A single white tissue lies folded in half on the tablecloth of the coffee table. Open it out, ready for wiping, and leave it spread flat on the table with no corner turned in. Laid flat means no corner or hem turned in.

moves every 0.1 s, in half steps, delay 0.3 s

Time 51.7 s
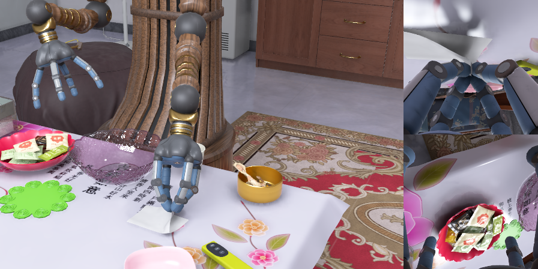C524 R393655681531592475505472404196t500390679i609500679m500609679r391500679e404612794 L486679545490576436584540536006t500512679i512499678m500487678r489500678e498603690

hold
hold
hold
hold
hold
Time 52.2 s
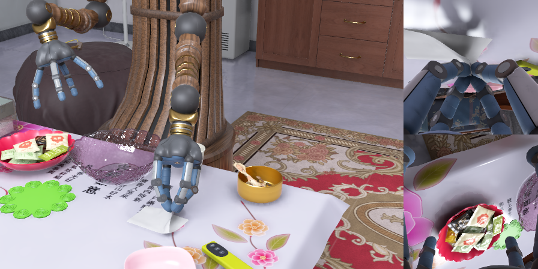C524 R393655681531592475505472404196t500390679i609500679m500609679r391500679e404612794 L486679545490576436584540536006t500512679i512499678m500487678r489500678e498603690

hold
hold
hold
hold
hold
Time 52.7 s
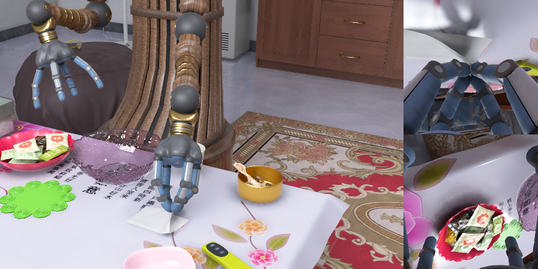C524 R393655681531592475505472404196t500390679i609500679m500609679r391500679e404612794 L486679545490576436584540536006t500512679i512499678m500487678r489500678e498603690

hold
hold
hold
hold
hold
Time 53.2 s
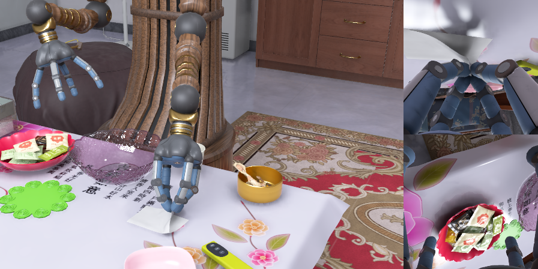C524 R393655681531592475505472404196t500390679i609500679m500609679r391500679e404612794 L486679545490576436584540536006t500512679i512499678m500487678r489500678e498603690

hold
hold
hold
hold
hold
hold
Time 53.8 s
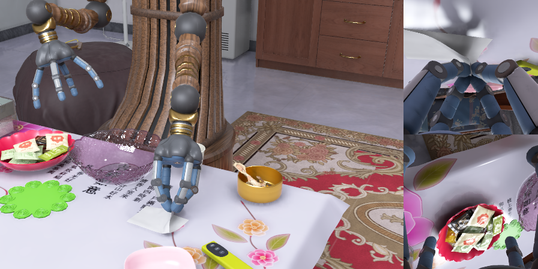C524 R393655681531592475505472404196t500390679i609500679m500609679r391500679e404612794 L486679545490576436584540536006t500512679i512499678m500487678r489500678e498603690

L490480493
L479458488
L470444483499500503500
L466442483499500507500
L466438483499500507500
L466438483497500508500
L463440482497500508500e474494496
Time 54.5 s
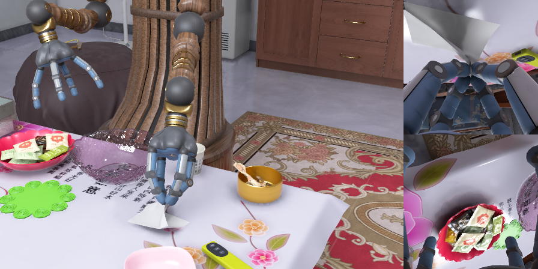C524 R393655681531592475505472404196t500390679i609500679m500609679r391500679e404612794 L481669543489576436584542536006t500512679i512499678m500487678r489500678e496602689

L460442481497500508500
L449442475497500508500
L439444466495500509500
L431446465496500511500
L432450467496498511500
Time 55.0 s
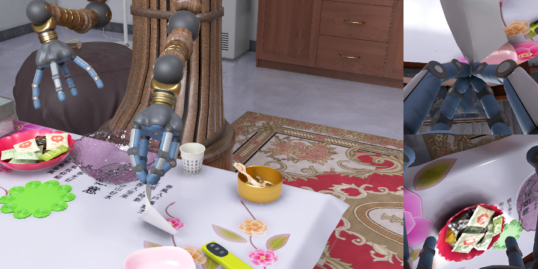C524 R393655681531592475505472404196t500390679i609500679m500609679r391500679e404612794 L470652537484573434580549535006t500512679i512499678m500487678r489500678e491600686

L443466471495498509500
L454482477497500508500
L459490482499500507500
L461490483499500507500
L477494488
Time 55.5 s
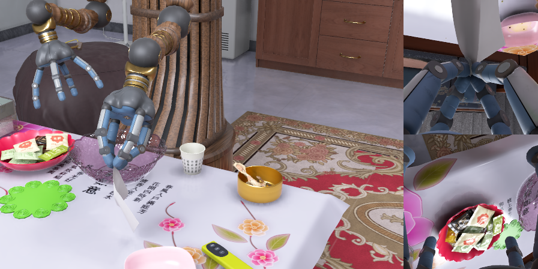C524 R393655681531592475505472404196t500390679i609500679m500609679r391500679e404612795 L452639529479569431575556534006t500512679i512499678m500487678r489500678e484595678

hold
L503502501
hold
hold
hold
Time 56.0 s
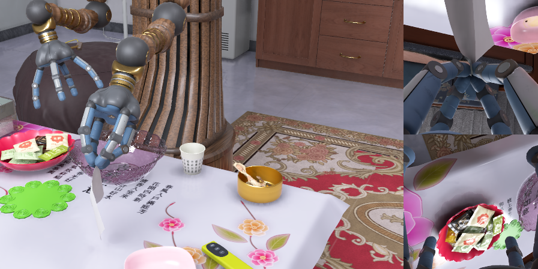C524 R393655681531592475505472404196t500390679i609500679m500609679r391500679e404612795 L445637526477568431573559533006t500512679i512499678m500487678r489500678e482592676

hold
L502500499
hold
hold
hold
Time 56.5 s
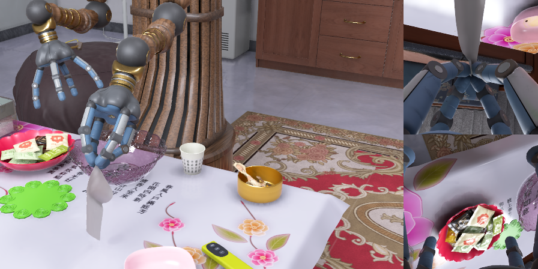C524 R393655681531592475505472404196t500390679i609500679m500609679r391500679e404612795 L445637526476568431573559533006t500512679i512499678m500487678r489500678e482592676

hold
hold
hold
hold
hold
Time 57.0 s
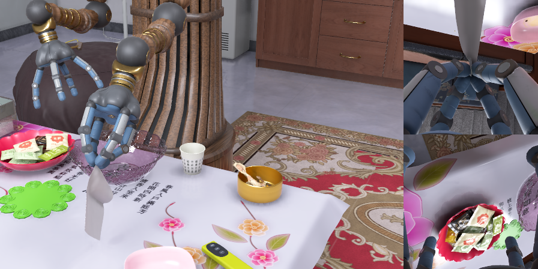C524 R393655681531592475505472404196t500390679i609500679m500609679r391500679e404612795 L445637525476568431573559533006t500512679i512499678m500487678r489500678e482592676

hold
hold
hold
hold
hold
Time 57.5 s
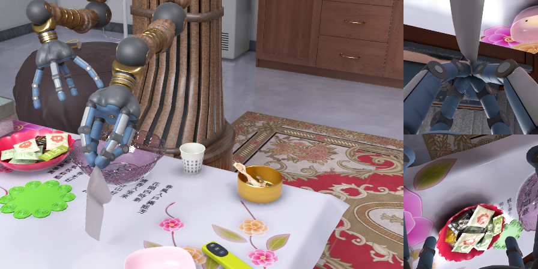C524 R393655681531592475505472404196t500390679i609500679m500609679r391500679e404612795 L445637525476568431573559533006t500512679i512499678m500487678r489500678e482592676

hold
hold
hold
hold
hold
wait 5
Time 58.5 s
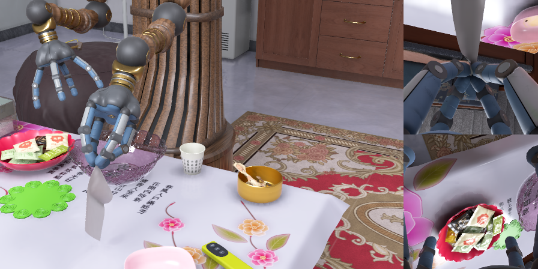C524 R393655681531592475505472404196t500390679i609500679m500609679r391500679e404612795 L445637525476568431573559533006t500512679i512499678m500487678r489500678e482592676

hold
hold
hold
hold
hold
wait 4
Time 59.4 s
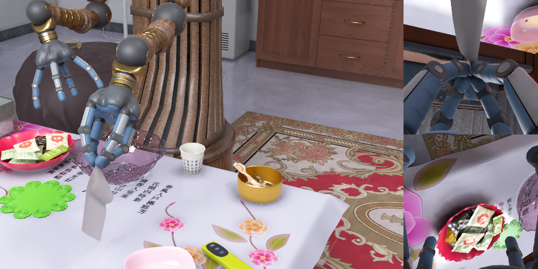C524 R393655681531592475505472404196t500390679i609500679m500609679r391500679e404612795 L445637525476568431573559533006t500512679i512499678m500487678r489500678e482592676

hold
hold
hold
hold
hold
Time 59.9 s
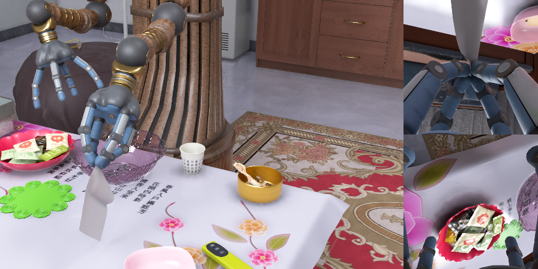C524 R393655681531592475505472404196t500390679i609500679m500609679r391500679e404612795 L445637525476568431573559533006t500512679i512499678m500487678r489500678e482592676

hold
hold
hold
hold
hold
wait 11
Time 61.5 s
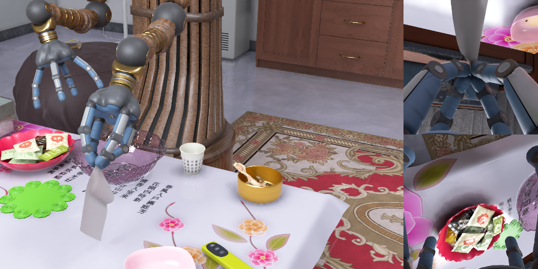C524 R393655681531592475505472404196t500390679i609500679m500609679r391500679e404612795 L445637525476568431573559533005t500512679i512499678m500487678r489500678e482592676

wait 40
L518502510
L536504517
L556512523
L567522527504502498500
L564536526505502498500
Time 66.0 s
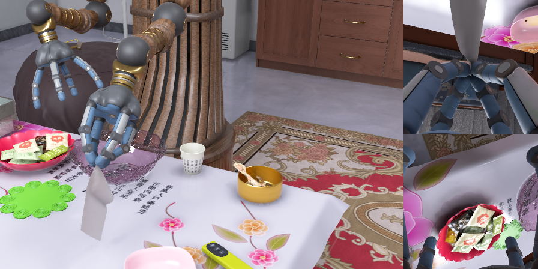C524 R393655681531592475505472404196t500390679i609500679m500609679r391500679e404612795 L447637527477568431573559533005t500512679i512499678m500487678r489500678e484594678

L554546522506500499500
L547554520506500499500
L549554520506502499500
L549558521508502498500
L549562521508500498500
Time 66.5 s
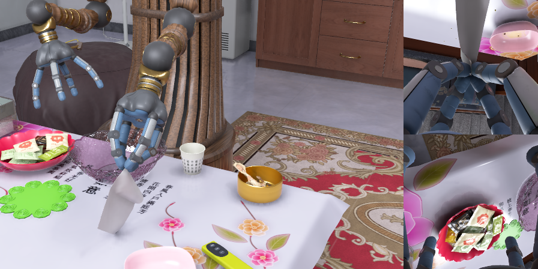C524 R393655681531592475505472404196t500390679i609500679m500609679r391500679e404612795 L463646533477571433574557535005t500512679i512499678m500487678r489500678e491599683

L550566523508500498500
L550566523506502499500
L546562519506502499500
L540558515509502500500
L537558514509500500500
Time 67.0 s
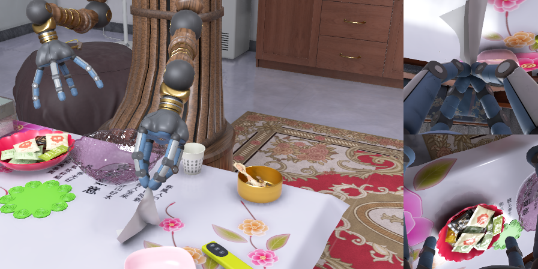C524 R393655681531592475505472404196t500390679i609500679m500609679r391500679e404612794 L476662540477576439575554538006t500512679i512499678m500487678r489500678e496601686

L535558515507500501500e498500501
L531552515504500500500
L525542511
L516526506
hold
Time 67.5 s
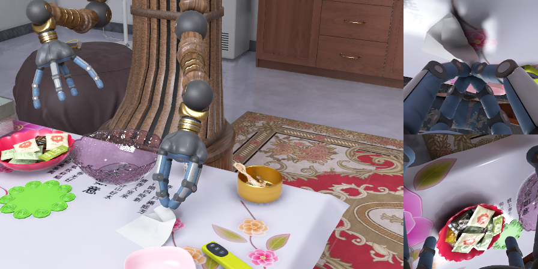C524 R393655681531592475505472404196t500390679i609500679m500609679r391500679e404612795 L486678544476579444575551541005t500512679i512499678m500487678r489500678e499600684

hold
hold
hold
hold
hold
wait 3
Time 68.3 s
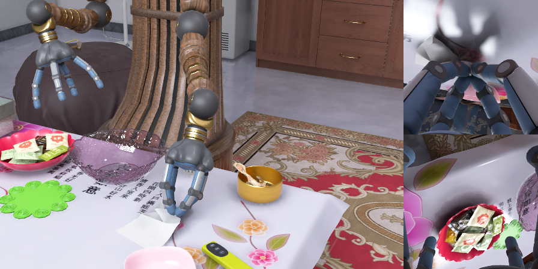C524 R393655681531592475505472404196t500390679i609500679m500609679r391500679e404612795 L489682545477580444576551541005t500512678i512499678m500487678r489500678e499600684

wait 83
L514494502504502498500
L528484505507502497500
L538486507507502497500
L544492511507502497500
L545496512505502498500
L544498511505502498500
L536508508
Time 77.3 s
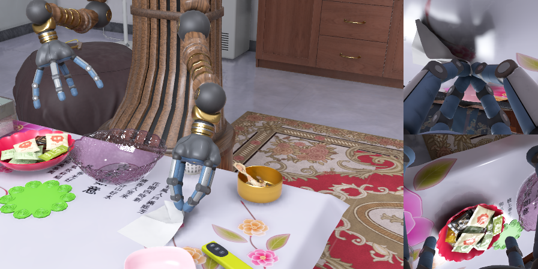C524 R393655681531592475505472404196t500390679i609500679m500609679r391500679e404612795 L496679548478583449578547542005t500512678i512499679m500487678r489500678e501600683

L527516505
L523522507
L522520505
L514512502
hold
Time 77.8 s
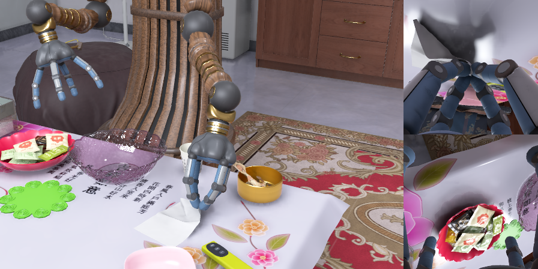C524 R393655681531592475505472404196t500390679i609500679m500609679r391500679e404612795 L505681550478585451579545543005t500512678i512499679m500487678r489500678e504600683

hold
hold
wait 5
L506504495505504496500
L509506491510510493500
L510506489513512494500
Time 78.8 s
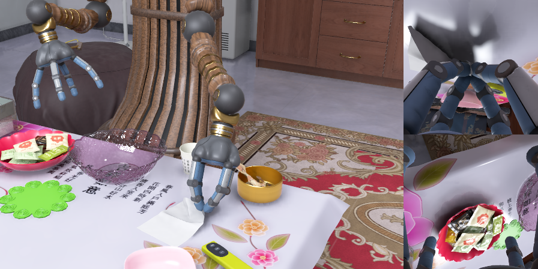C524 R393655681531592475505472404196t500390679i609500679m500609679r391500679e404612794 L506682551479585451579545543005t500512678i512499678m500487678r489500678e504601683

L512506488512512492500
L514504487512512492500
L512504488512512492500
L512506488512512492500
L511506486510512493500
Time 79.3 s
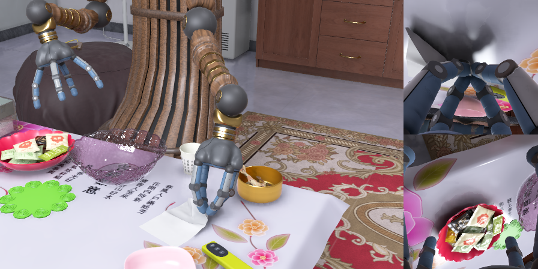C524 R393655681531592475505472404196t500390679i609500679m500609679r391500679e404612795 L509683548480590462586535538005t500512678i512499679m500487678r489500678e506595672

L513506485509512491500
L512506488509510491500
L508504494506506495500
hold
hold
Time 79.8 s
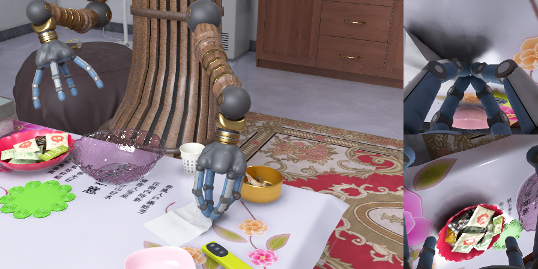C524 R393655681531592475505472404196t500390679i609500679m500609679r391500679e404612795 L512684545483595473592525531005t500512678i512499678m500487678r489500678e509586660

L501504497
L503502497501500502500
L505494496508496512500
L506486493513490523500
L507480490512488527500
L507482492513488529500
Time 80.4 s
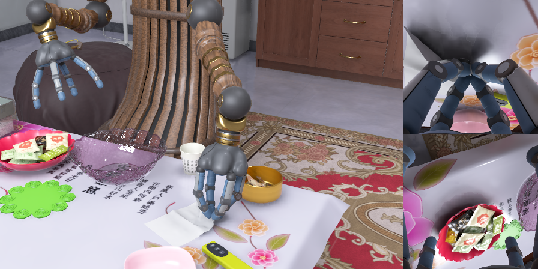C524 R393655681531592475505472404196t500390679i609500679m500609679r391500679e404612795 L512684546482595475592525531005t500512678i512499678m500487678r489500678e510584657

L507484490513490529500
L508484488512490525500
L507490490510494517500t500498499i497501498m500502499r502500498
L506498493506498508500t500502500i501501499m500499500r498500500
L507502490502500504500t500504500i504501500m500497501r495500501
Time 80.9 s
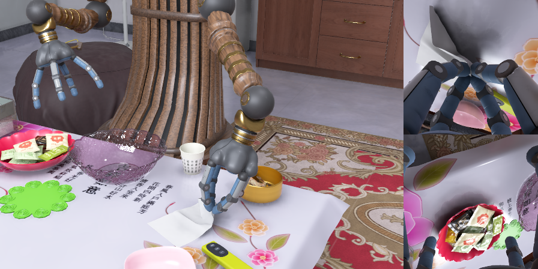C524 R393655681531592475505472404196t500390679i609500679m500609679r391500679e404612795 L513678544461590483579542544005t500512678i512499678m500487678r489500678e522570645

L507504492502500504500m500497501
L511500491i503500501
L511500491
L512498492r499500500
L512496492
